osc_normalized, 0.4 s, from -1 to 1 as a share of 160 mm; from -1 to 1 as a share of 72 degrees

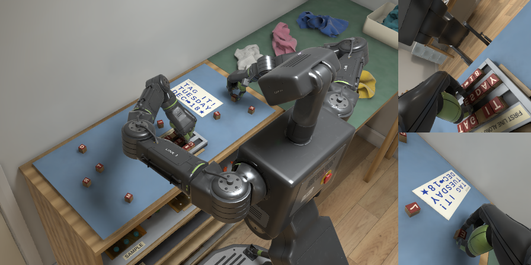R 478 -334 45, 0 0 -100, 99 10 0, 7, tips 15 30 124, 16 60 125, 6 44 64, -10 41 57, -22 41 51. L 441 -21 53, 4 -24 -97, 100 1 4, 8, tips 15 -31 124, 15 -61 126, 7 -45 62, -10 -43 56, -22 -41 51. Base. Camera -299 727 1203, 46 -51 -73, -70 -71 6

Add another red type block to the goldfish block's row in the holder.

[-0.076, 0.311, 0.227, 0.000, -0.001, -0.014, 1.00, 0.000, 0.000, 0.000, 0.000, 0.000, 0.000, 0.000, 0.007, -0.003, 0.000, 0.000, 0.000, 0.000, 0.000, 0.000, -0.005, -0.001, 0.066, 0.000, 0.000, 0.000, 0.60, -0.001, 0.043, 0.001, -0.001, -0.063, 0.002, 0.000, 0.006, 0.044, 0.001, 0.014, 0.040, 0.002, 0.014, 0.015, 0.000, 0.000, 0.000]
